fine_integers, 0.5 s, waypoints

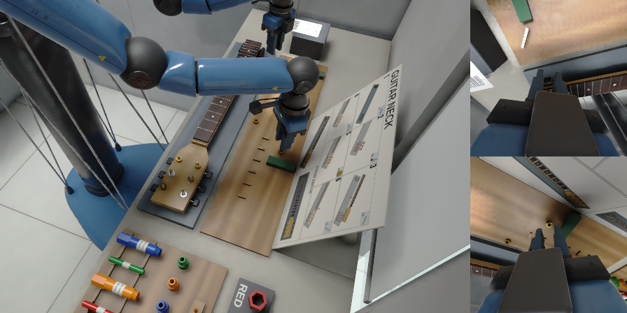R 596 15 60, -1 0 -100, 59 -81 0, 23. L 475 345 89, 0 0 -100, -45 -89 0, 23. Base. Camera 631 -537 742, -16 55 -82, 94 33 3
59570,1467,6024,-29882,-9663,169,2271,47508,34547,8888,-30562,7235,-6,2268,0,0,0

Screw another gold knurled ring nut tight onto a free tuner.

59646,1354,2070,-29846,-9731,50,2271,47490,34496,8925,-30561,7235,-7,2268,-4,-2,-2
